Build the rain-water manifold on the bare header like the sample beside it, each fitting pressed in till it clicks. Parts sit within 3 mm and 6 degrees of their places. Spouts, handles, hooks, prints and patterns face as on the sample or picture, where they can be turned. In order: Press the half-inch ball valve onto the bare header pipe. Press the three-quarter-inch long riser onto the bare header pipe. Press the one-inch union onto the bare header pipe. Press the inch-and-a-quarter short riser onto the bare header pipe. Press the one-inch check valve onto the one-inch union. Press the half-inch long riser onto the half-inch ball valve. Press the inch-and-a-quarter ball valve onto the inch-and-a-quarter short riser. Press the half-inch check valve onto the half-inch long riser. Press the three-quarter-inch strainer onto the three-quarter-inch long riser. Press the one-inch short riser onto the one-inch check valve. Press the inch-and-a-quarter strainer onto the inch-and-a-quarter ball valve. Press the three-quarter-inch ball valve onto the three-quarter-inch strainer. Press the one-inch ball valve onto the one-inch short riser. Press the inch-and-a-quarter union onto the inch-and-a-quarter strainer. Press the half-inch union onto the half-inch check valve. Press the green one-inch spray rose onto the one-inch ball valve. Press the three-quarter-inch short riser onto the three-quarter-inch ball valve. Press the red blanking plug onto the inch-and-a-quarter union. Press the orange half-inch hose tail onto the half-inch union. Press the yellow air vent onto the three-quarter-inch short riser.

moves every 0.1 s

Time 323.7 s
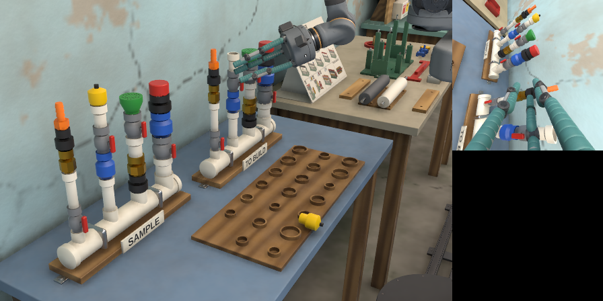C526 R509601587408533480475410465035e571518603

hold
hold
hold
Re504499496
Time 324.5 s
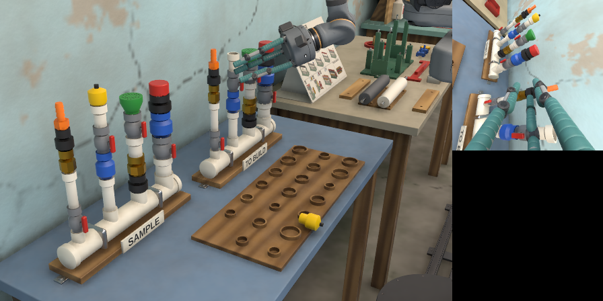C526 R509601587408533480475410465035e572518601

Re511498499
R501500500e511498501
Re512499501
Re514499502
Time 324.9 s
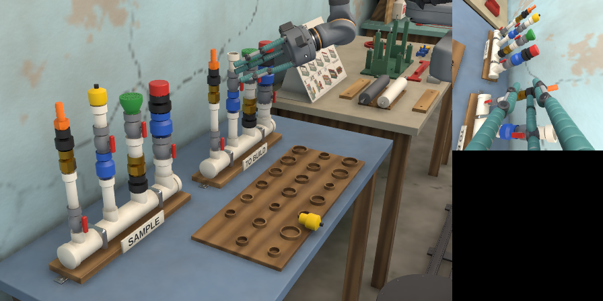C526 R509601587408533480475409465035e577518602

R500500498
R501501497501499499528
R506506492506497496500
R511512486511495493500
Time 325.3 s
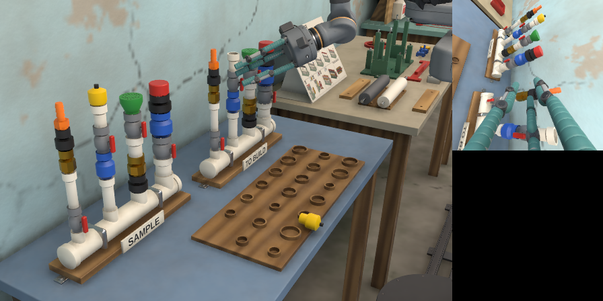C526 R511603585410538479473413459044e578516600

R513516481514493492500e523490492
R513517480515491492500
R517517481515490491500
R515518480514489491500
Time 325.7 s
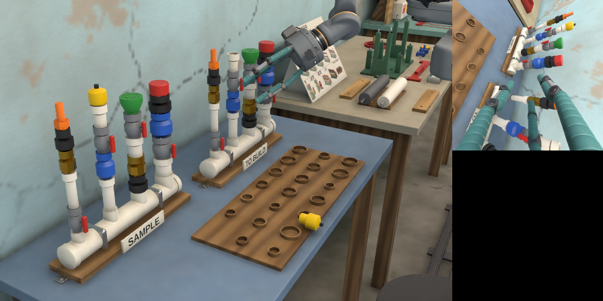C526 R517610577418554478469427439063e584512595

R512518478513489492500
R513518480513489493500
R515517482512488493500
R515517481512487493500
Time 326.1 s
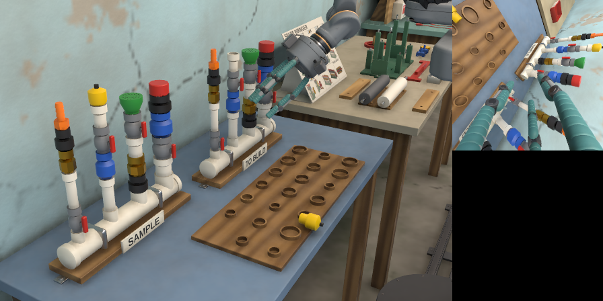C526 R522618568429567476474444421063e583511589

R513517481512487494500
R513518481512487494500
R514518482511487494500
R514517482511486495500
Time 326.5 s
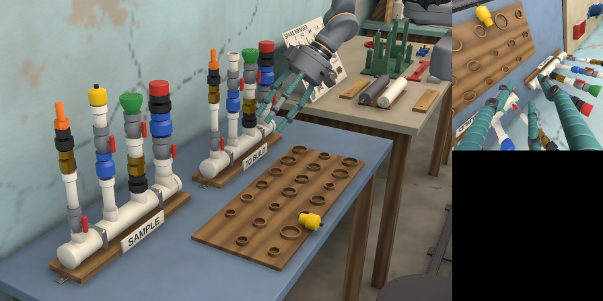C526 R528626559441577475487461409063e582511583

R513516482511486495500
R513517482510486495500
R513517482510485495500
R513517483510485495500
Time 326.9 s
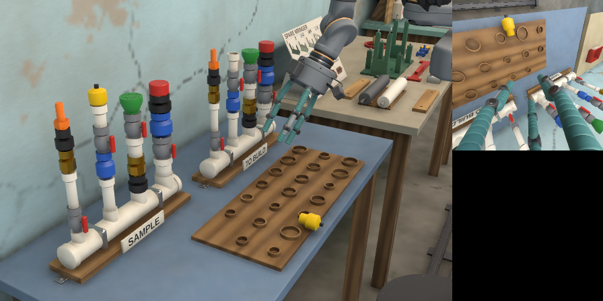C526 R533633551453585476506476403063e581513576

R513517483510485495500
R513517483510485495500
R513516482509485496500
R512516483509484496500
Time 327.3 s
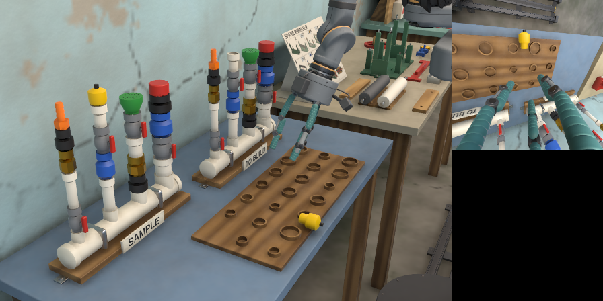C526 R538641543464591480527489404063e580516568

R512517484509484496500
R512517484509484495500
R512516484508485495500
R512516484508485496500
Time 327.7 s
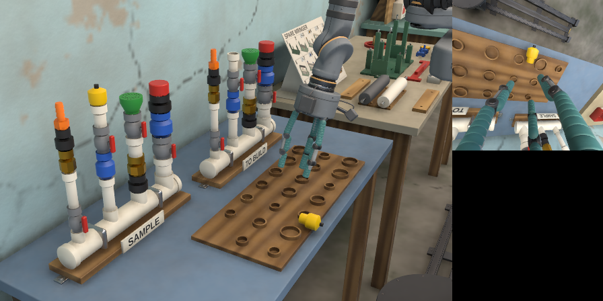C526 R543648536476596485548498413063e578521559

R512516484508484496500
R512516484508484496500
R511517485507484495500
R511516485507484495500
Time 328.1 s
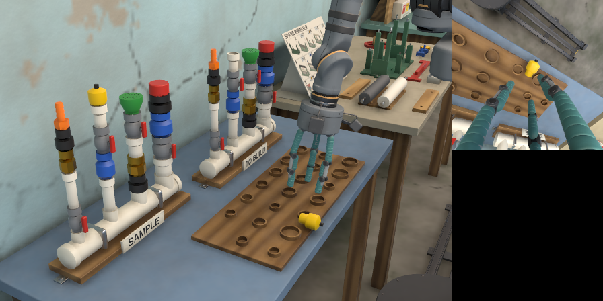C526 R548656529486599491568503427063e576527548

R511516487507483495500
R510516487507484496500
R509517489506486496500
R507517491505488496500
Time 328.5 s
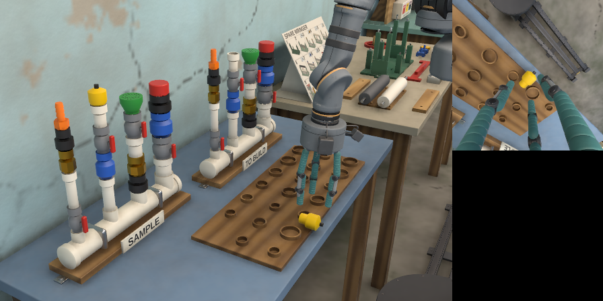C526 R552663523495600498584504445063e577535539

R504514494503492497500
R502510497502496499500
R501506499
hold
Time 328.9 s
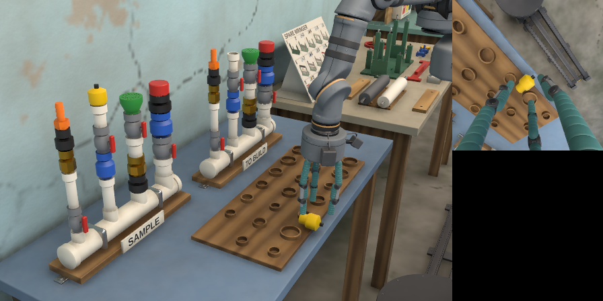C526 R553667522497600501587503450063e577540537

hold
hold
R500504500
R501509500
R501515500500499500500
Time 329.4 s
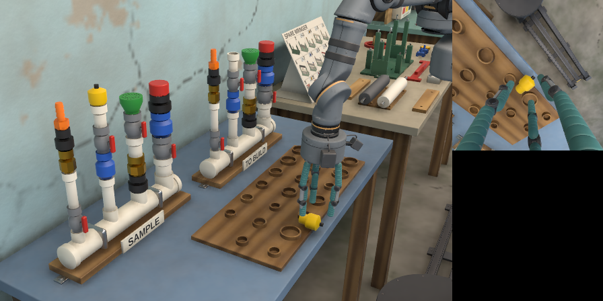C526 R553669522497600501587503450063e577542536

R500519500
R500519501
R500515501
R499509500e499507495
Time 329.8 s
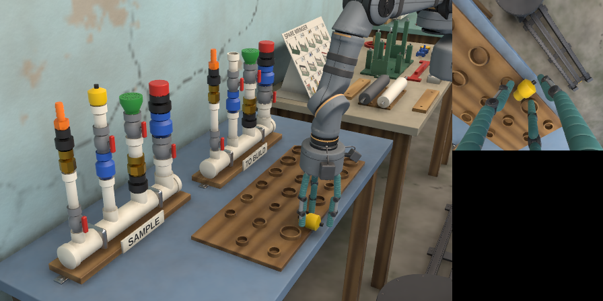C526 R553676522497600501587503451063e576549536

R499505499500500501460e500504495
R501502499500500501460
R500501501500500500460
R500501501500500500460
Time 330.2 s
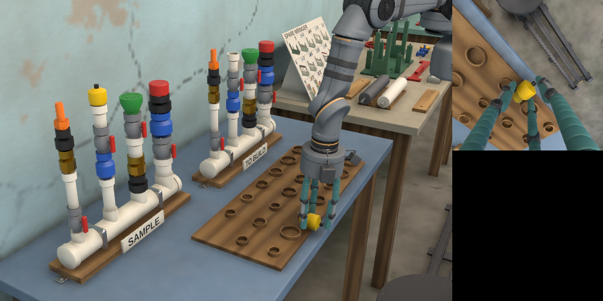C526 R553678522496600501587504451048e576550535

R500501500500500500460
R500500499500500500490
R500500500500500500490
R500500500500500500490
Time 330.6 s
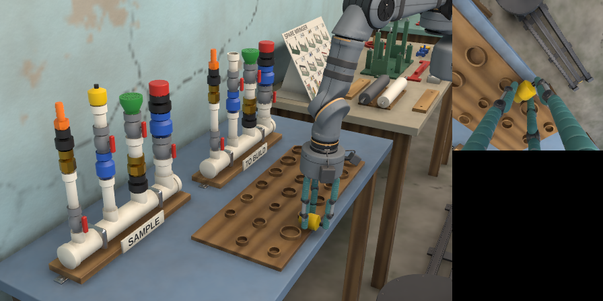C526 R553678522496600501587504451044e576550535

hold
R500496500
R500490500
R500480500
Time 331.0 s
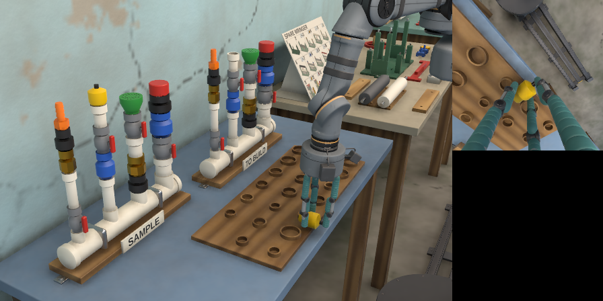C526 R553676522496600501587504451044e576548535

R500472500
R500473500
R500479500
R500489500
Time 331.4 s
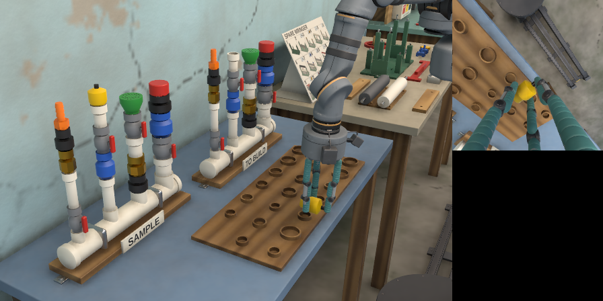C526 R553665522496600501587504451044e577538536

hold
hold
R498497503499502501500
R497492507497505502500
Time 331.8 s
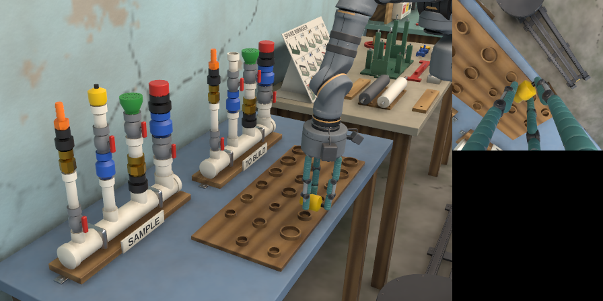C526 R553664522496600501586504450044e577537536

R494486513495509503500
R491482517494512504500
R489478520493514504500
R489477520492515504500
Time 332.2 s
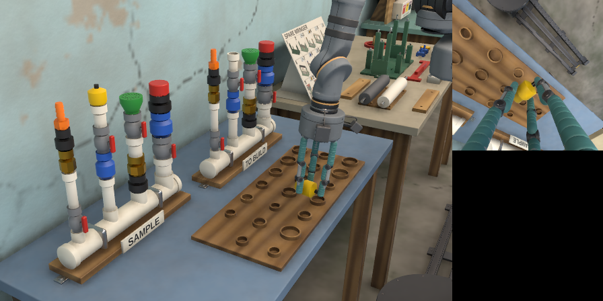C526 R549656529489599493577504436044e576528545

R489477521491515503500
R489478521491514503500
R489478520491514502500
R489477519490515502500
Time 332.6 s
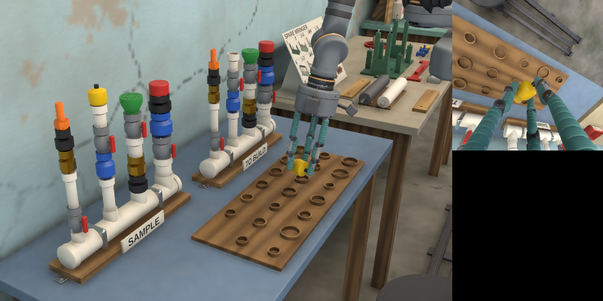C526 R545646539480597485560499420044e580521564

R490477519490515502500
R490477520490515503500
R489478521490515503500
R489478521490515502500
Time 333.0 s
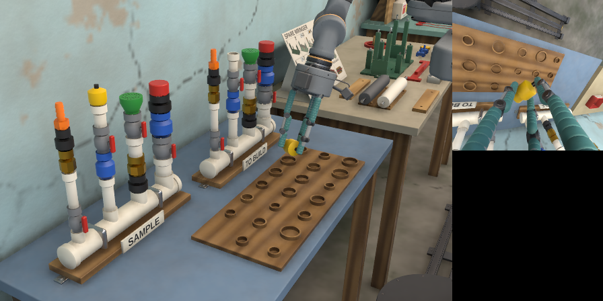C526 R540636548471593476540490409044e589518583

R488478521490514502500
R488478521490514503500
R488479521489514503500
R488479522489515503500
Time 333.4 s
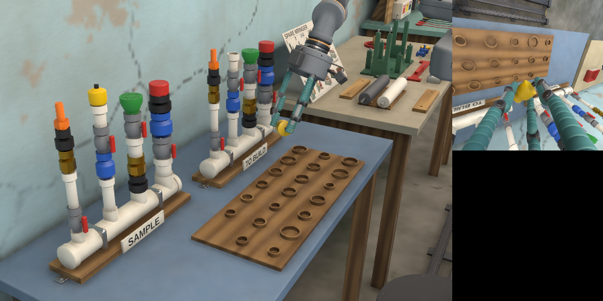C526 R535627558461587470521477405044e599518598

R488478522489514503500
R488478522489514504500
R488479522488514504500
R488479522488513504500
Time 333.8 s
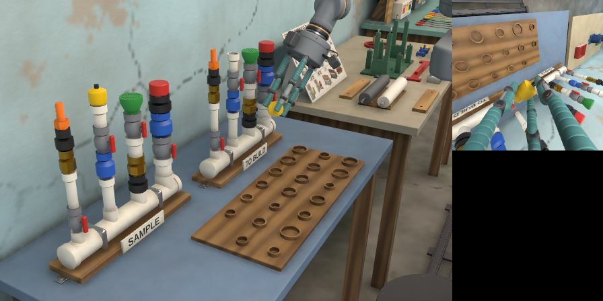C526 R531618568449579466502462408044e611521608

R487478523488513504500
R486479523488513503500
R486479524488513504500
R487479524488512504500
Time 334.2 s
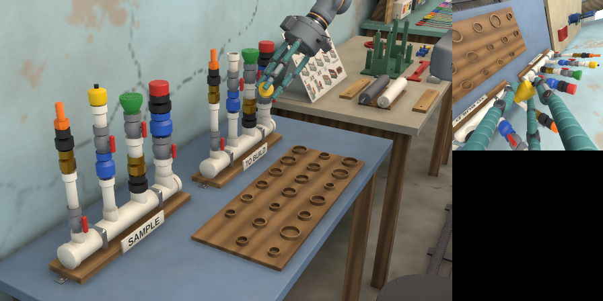C526 R526608578438570464487446417044e620524614

R487479524487512505500
R487479524486512505500
R487479524486511505500e512510510
R487480525486510505500e507506512
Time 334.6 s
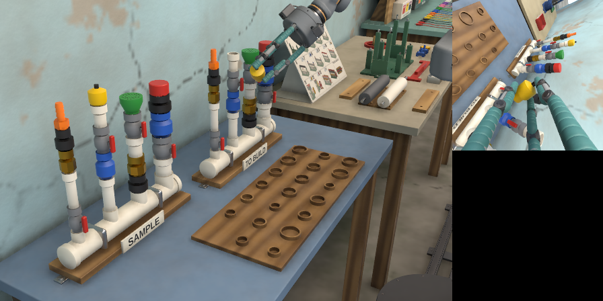C526 R521599589427557464479430432044e627529619

R486480525486509505500e504504513
R486481525485508506500e502506514
R487482525484508506500e499506515
R488483526484507506500e499507516
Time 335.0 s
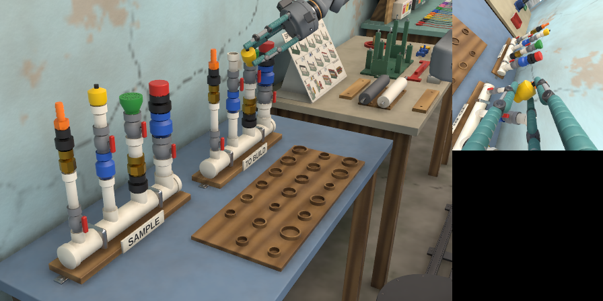C526 R516591600417542462478415453044e628531625

R488484524484505506500e496509517
R488485524484504507500e491508519
R488488523484502507500e490512520
R489490522484501508500e490519519
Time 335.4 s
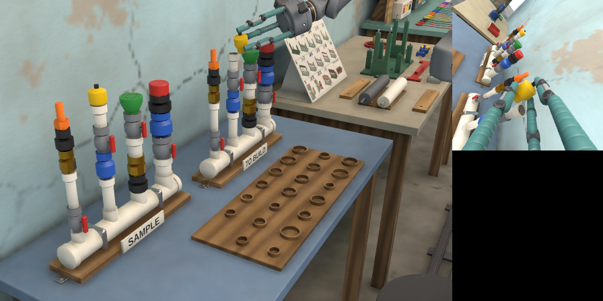C526 R511585610412524459485404475044e625535633

R491492520484499508500e488525520
R492495518486497508500
R493502514489497507500
R496508509492498505500
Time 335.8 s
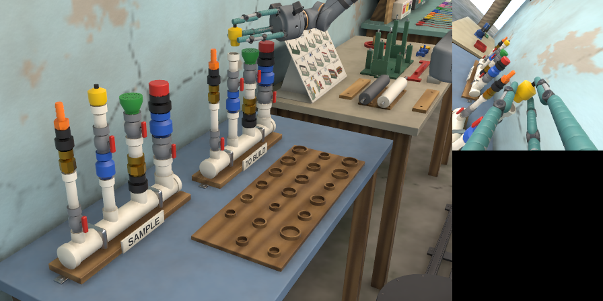C526 R508583618412504454498400495044e620546641

R498509504
R500508502499500501500
R501505500
hold
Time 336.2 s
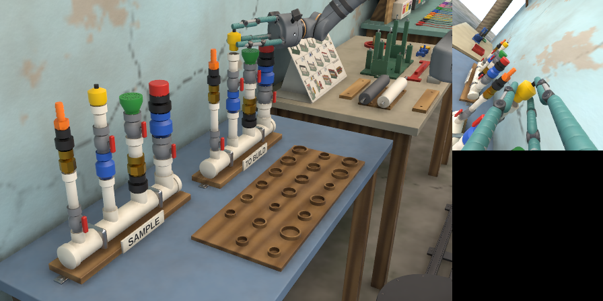C526 R508587619412500453501400499044e619552643

hold
R499501500
R499503501501500499500
R499505502
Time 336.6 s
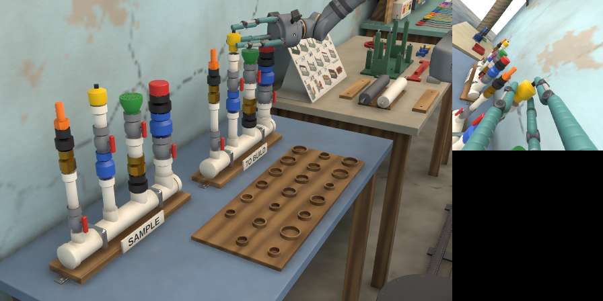C526 R507587620412501453500400498044e619552643

R499505502501500499500
R499507501501500499500
R499509500
R500511500
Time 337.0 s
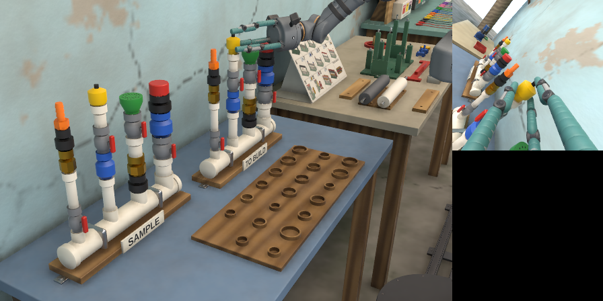C526 R507591620412503453499400497044e618553643

R500514500
R500515500
R500516500
R500519499
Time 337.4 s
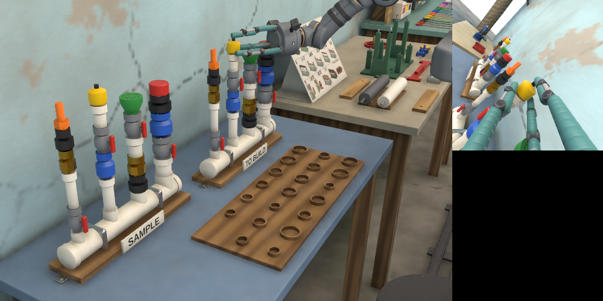C526 R507593620412499453502400498044e617557644

R500519499502500498500
R500516499
R500511499
R500505499
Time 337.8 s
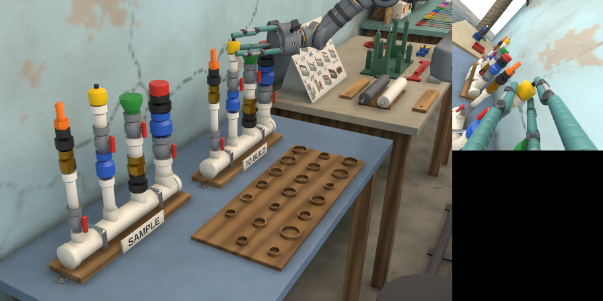C526 R507593620412500453501400498044e617558644

R500501499
R500500499
hold
R500500500
hold
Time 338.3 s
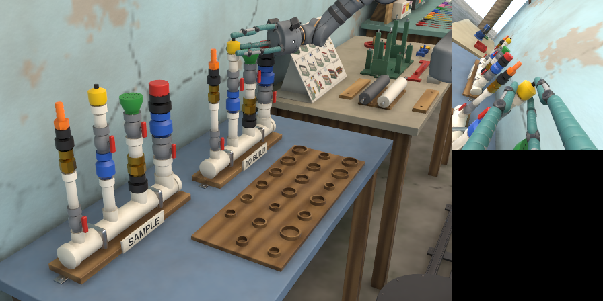C526 R507593620412502453499400496044e618555643

R500499500
R500495500
R500490500
R500488500
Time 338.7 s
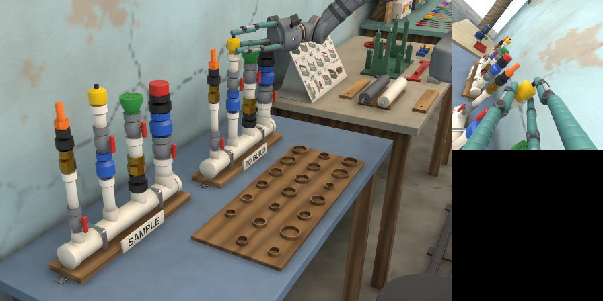C526 R507590620412502453499400496044e618554643

R500488500
R500493500
hold
hold
hold
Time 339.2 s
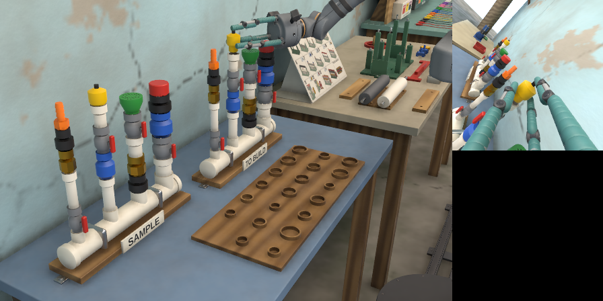C526 R507588620412502453499400496044e618551643

R500502500
R500503501
R500506501
R499508500500500499500
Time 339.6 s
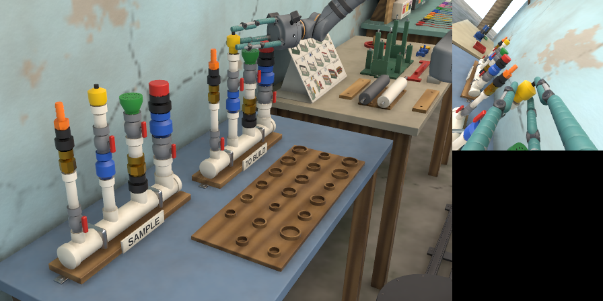C526 R507589620412503453499400496044e618552643

R500510500
R500512500
R500514500
R500513500
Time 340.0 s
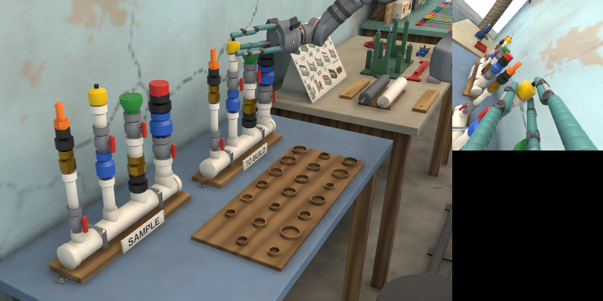C526 R507593620412502453499400497044e617555644

R501518500
R500522499501500499500
R500523499
R500524499
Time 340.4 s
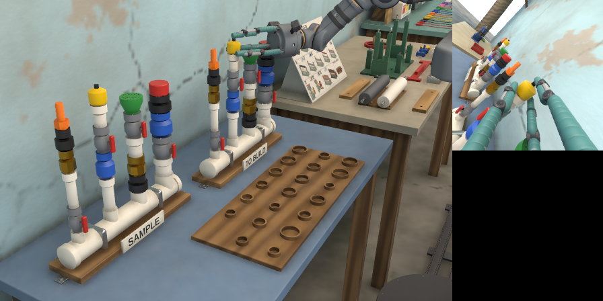C526 R507593620412498453503400499044e617559644

R496502500500500500500
hold
hold
hold
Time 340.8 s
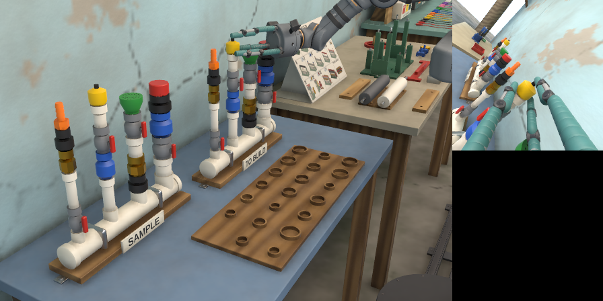C526 R507593620412498453502400499044e617558644

hold
R499502500502500498500
R500501500503500497500
R501501500503500498500
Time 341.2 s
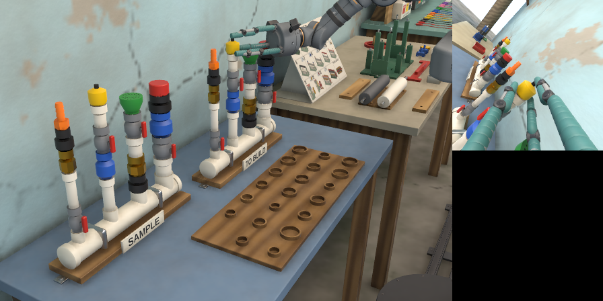C526 R507593620412500453501400498044e617557644

R501501501
hold
hold
R500501501502500499515
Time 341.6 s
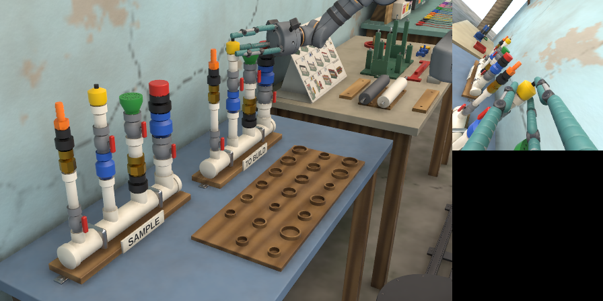C526 R507593620412501453500400497044e617556644

hold
hold
R500500499500500500500
R501500499
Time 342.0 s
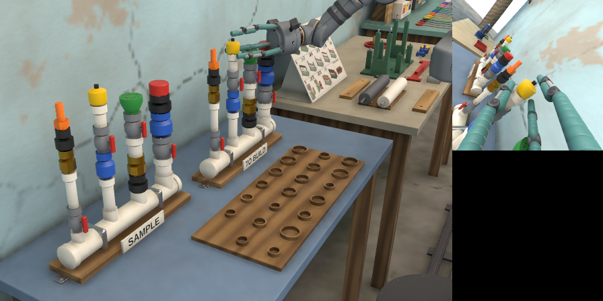C526 R507594620412503453499400496059e617555644

R504499502
R509499505
R516498508500500498500
R521496510501500496500
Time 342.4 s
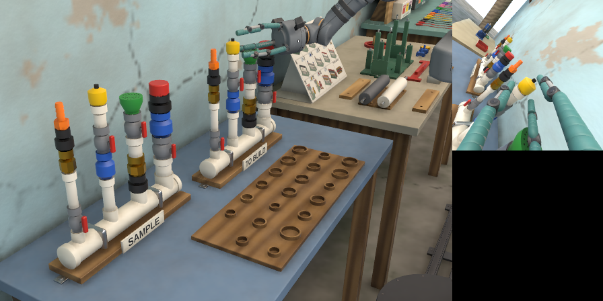C526 R512593623412504453497400496059e620553644

R521491506502499492500
R519487500503499488540
R518483494505499486500
R519482490507499485500
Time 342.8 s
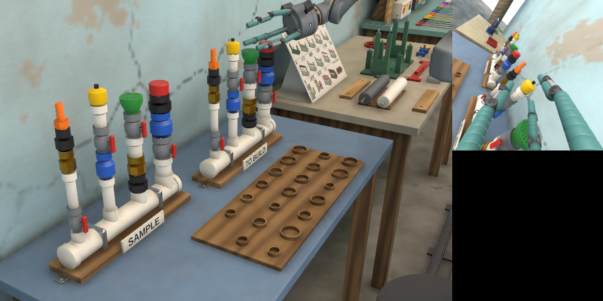C526 R521587622414522454480402491068e627536643

R521482488509498485500
R523483487510498485500
R522488488511499486500
R520492489511499488500
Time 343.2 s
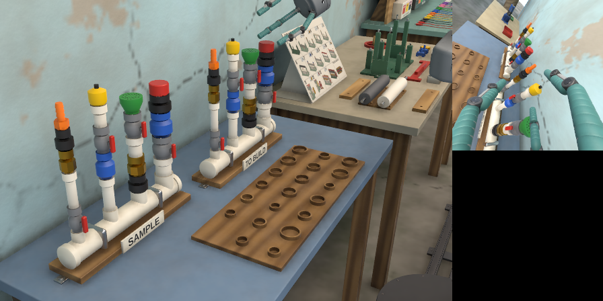C526 R530581617422546458460411478099e634515638

R514497492508499492500
R508500496505500495500
R503501498503500497500
hold
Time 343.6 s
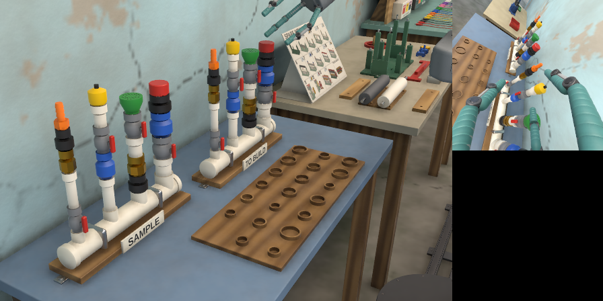C526 R533580615425554461454416472099e637507635

R500500500
hold
hold
hold
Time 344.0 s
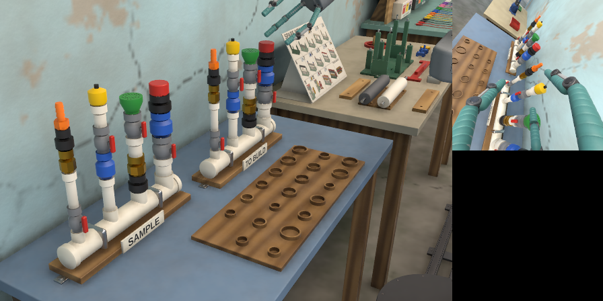C526 R533580615425554461454416472099e637507635

hold
hold
hold
hold
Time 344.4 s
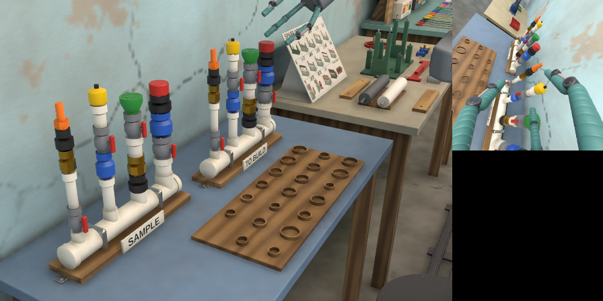C526 R533580615425554461454416472099e636507635

done
